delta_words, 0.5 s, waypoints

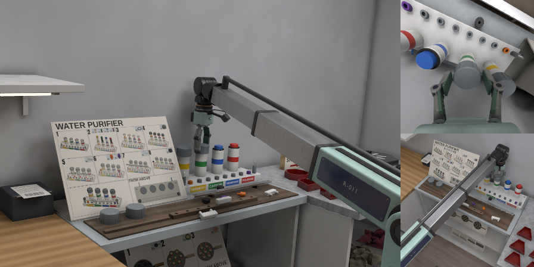R 26 350 1732, 0 100 0, -45 0 -90, 64. Base. Camera 495, 1 17 99, 100 -6 0

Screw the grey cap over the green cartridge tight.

R right 0 cw 66 B499500500
